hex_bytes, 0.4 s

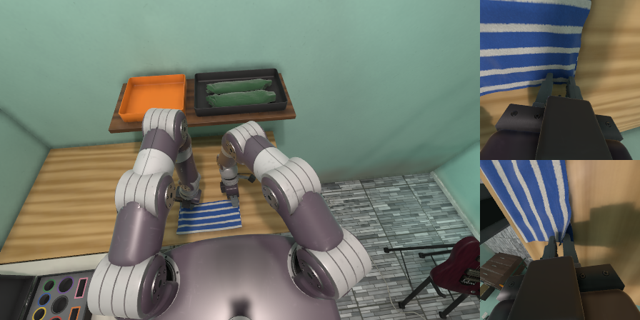R -20 859 354, 13 92 -36, -9 37 92, 16. L -227 863 341, -23 97 -3, -97 -23 8, 29. Base. Head -6 56. Camera 1643, 0 83 56, 100 0 0

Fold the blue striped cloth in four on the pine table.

7F483F7EF800800800D4580981580080B8047F797D800800800800800
